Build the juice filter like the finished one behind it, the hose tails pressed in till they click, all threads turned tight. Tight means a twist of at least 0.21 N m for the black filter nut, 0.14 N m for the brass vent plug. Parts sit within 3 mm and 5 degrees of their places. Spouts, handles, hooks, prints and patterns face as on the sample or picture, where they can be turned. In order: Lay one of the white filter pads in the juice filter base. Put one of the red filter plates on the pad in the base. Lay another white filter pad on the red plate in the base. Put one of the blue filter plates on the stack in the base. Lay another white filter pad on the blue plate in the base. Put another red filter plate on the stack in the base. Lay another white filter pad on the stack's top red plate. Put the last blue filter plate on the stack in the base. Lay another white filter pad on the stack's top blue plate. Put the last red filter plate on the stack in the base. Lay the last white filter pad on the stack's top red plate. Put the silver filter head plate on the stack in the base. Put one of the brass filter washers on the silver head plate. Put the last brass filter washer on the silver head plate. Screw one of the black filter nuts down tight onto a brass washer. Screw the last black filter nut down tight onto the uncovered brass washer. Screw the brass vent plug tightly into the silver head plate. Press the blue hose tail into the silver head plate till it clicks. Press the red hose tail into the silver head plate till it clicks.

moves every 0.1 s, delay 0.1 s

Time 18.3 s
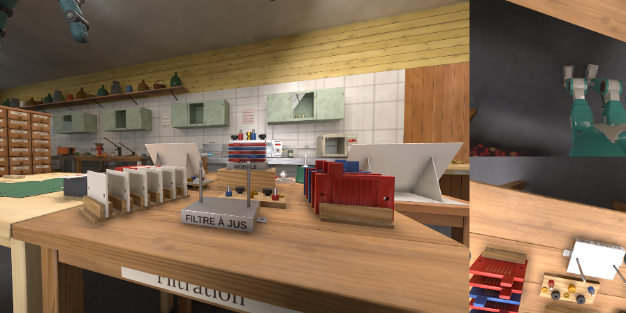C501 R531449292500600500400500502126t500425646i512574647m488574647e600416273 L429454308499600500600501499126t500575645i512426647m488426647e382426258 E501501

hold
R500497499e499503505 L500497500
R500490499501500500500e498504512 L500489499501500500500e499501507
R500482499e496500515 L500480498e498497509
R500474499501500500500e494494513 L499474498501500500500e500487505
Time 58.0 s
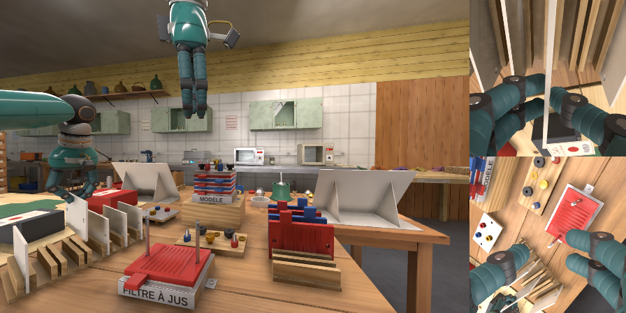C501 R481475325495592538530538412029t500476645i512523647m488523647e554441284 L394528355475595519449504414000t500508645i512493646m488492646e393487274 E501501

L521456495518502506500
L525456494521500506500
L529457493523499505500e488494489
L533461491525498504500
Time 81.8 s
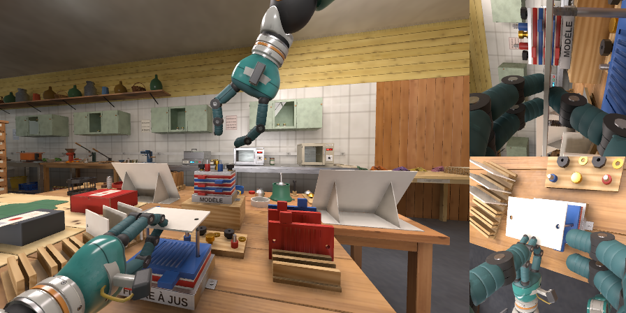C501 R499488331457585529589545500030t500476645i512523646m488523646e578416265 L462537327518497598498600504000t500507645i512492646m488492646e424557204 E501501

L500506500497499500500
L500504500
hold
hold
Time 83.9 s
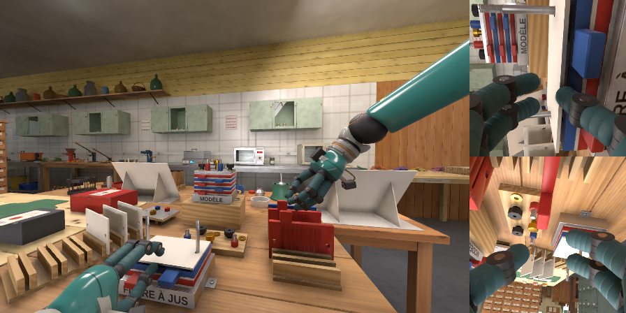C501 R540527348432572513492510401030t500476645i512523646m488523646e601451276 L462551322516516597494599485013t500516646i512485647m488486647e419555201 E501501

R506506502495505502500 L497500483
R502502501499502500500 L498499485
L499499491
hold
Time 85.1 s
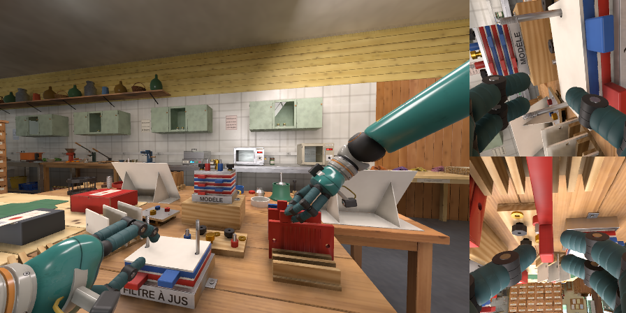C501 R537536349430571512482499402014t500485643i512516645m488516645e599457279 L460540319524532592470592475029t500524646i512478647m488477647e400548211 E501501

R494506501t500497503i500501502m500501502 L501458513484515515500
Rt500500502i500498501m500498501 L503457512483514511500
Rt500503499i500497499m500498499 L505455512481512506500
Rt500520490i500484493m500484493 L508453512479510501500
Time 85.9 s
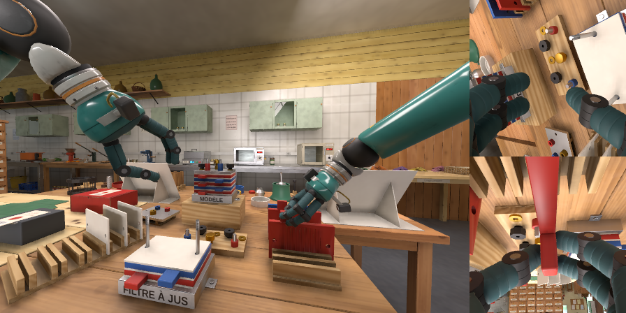C501 R535538350430571512482499402005t500489643i512512645m488512644e597459281 L467502329544576549452566441029t500524646i512477647m488477647e390505265 E501501

R500474500 L517467501472483485500
R501469500 L517471499471480486500e517468520
R501472500 L516476498473479489500e512466515
R500480499 L513480498476479492500e507467510
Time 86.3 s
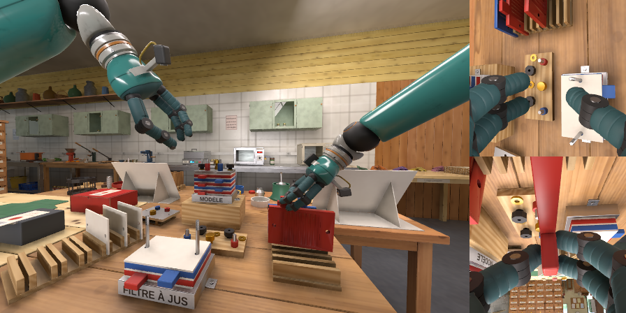C501 R535527350430571513482500402005t500490643i512512645m488512645e597454279 L474489328551582527483541410029t500524646i512477647m488477647e401493278 E501501

R500490499500500500500 L511487498481483494500e507478508
L507490499488488496500e506487505
L504496499494494498500
L501499500498498500500
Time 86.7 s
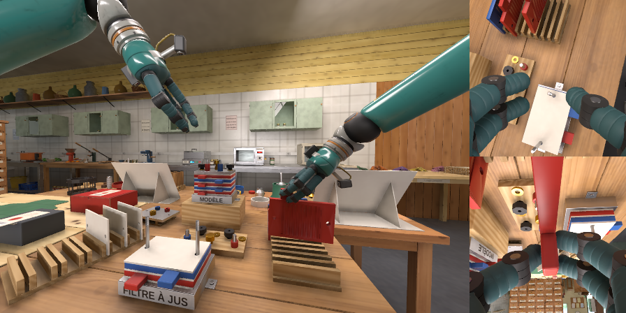C501 R535524350430571513482500402005t500490643i512512645m488512645e598450278 L478483327552584518506518402029t500524646i512477647m488477647e404483281 E501501

hold
L500500500
hold
B500503498
B500509494
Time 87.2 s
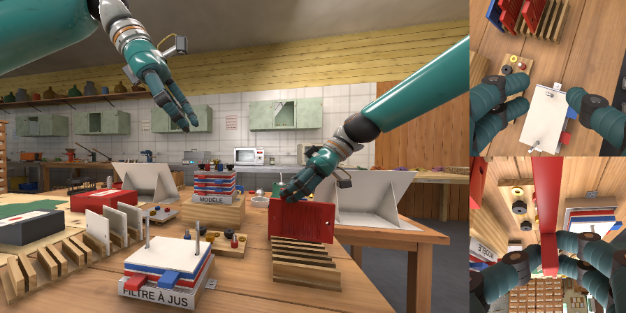C501 R535524350430571513482500402005t500490643i512512645m488512645e598450278 L478483327551584518507517402029t500524646i512477647m488477647e404482282 E501501

B501516490
B502522487
B503527484
Rt500529481i500474486m500475487 B503531481
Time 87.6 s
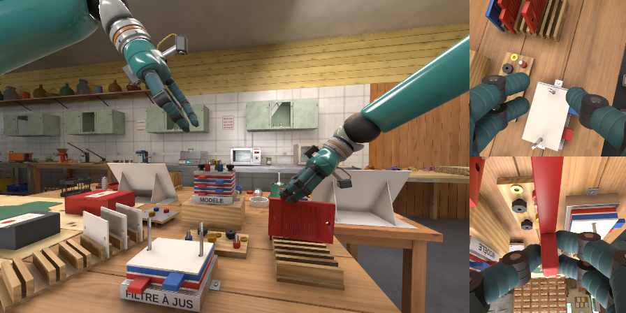C501 R535524350430571513482500402005t500490643i512512645m488512645e598451278 L478483327551584518507517402029t500524646i512477647m488477647e404482282 E501501

B503534479
R499500500 B503535478
B503535479
B503533480
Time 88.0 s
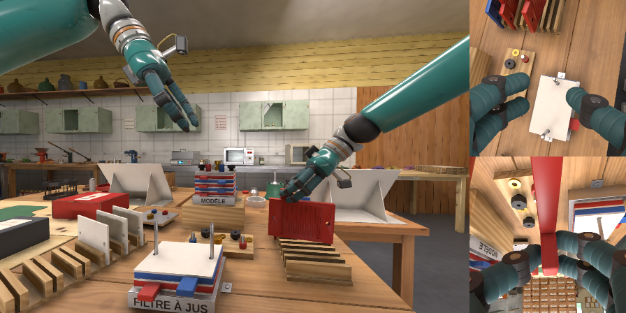C501 R535524350430571513482500402005t500490643i512512645m488512645e599451278 L478483327551584518507517402029t500524646i512477647m488477647e406482281 E501501

B502531481
B502527483
B502522486
B501516489
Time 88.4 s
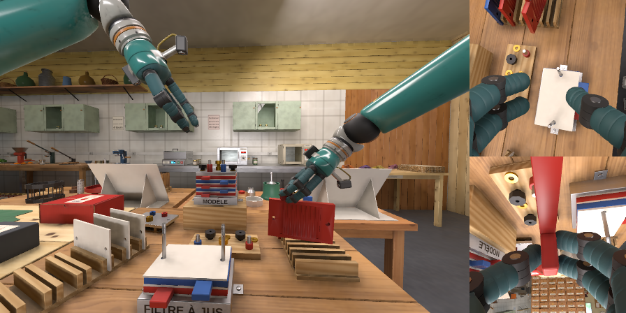C501 R535524350430571513482500402005t500490643i512512645m488512645e599451278 L478483327551584518507517402029t500524646i512477647m488477647e405482281 E501501

B501510493
hold
hold
R500499500501500500500 B500500500
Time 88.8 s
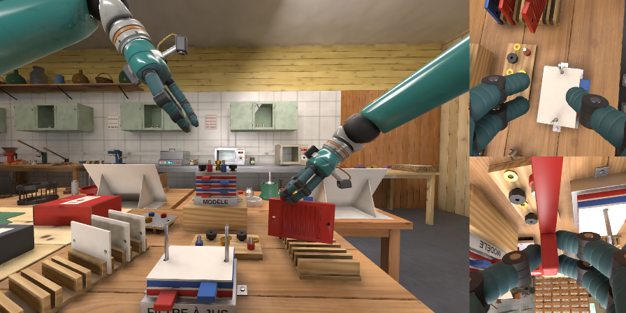C501 R535524350430571513482500402005t500490643i512512645m488512645e598451278 L478483327551584518507517402029t500524646i512477647m488477647e404482282 E501501

R496496497504500499500
R490492495509499499500
R482488490516498499500
R475486486522497498500
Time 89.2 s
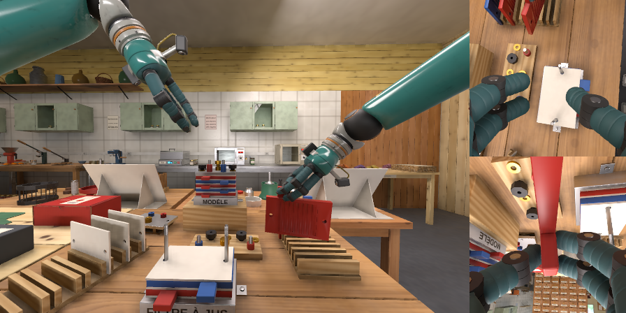C501 R532522349431570519483509402005t500490643i512512645m488512645e599448276 L478483327551584518507517402029t500524646i512477647m488477647e404482282 E501501

R467487482527497499500t500528482
R462490481529496499500
R460496479530496499500
R460499478530497500500
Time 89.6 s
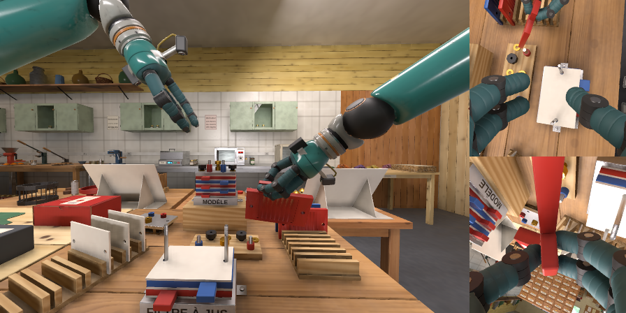C501 R517517341430559541489547413005t500489643i512512645m488512645e604444271 L478483327551584518507517402029t500524646i512477647m488477647e404482282 E501501

R459503477529497500500
R458506476529497500500
R459509476529498499500
R460513475529499499500
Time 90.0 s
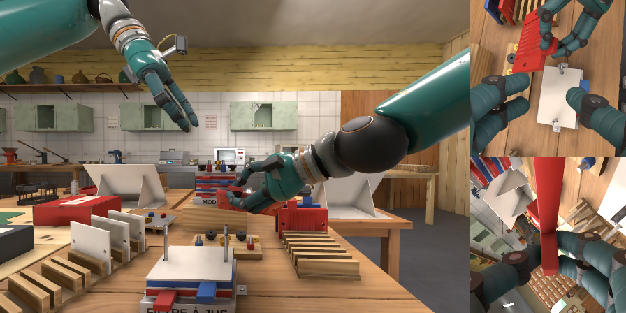C501 R499519331428537558492579440005t500489643i512512645m488512645e602452276 L478483327551584518507517402029t500524646i512477647m488477647e404482282 E501501

R460515474530500498500
R460517472530501498500
R464517474527502498500
R469517476522503497500
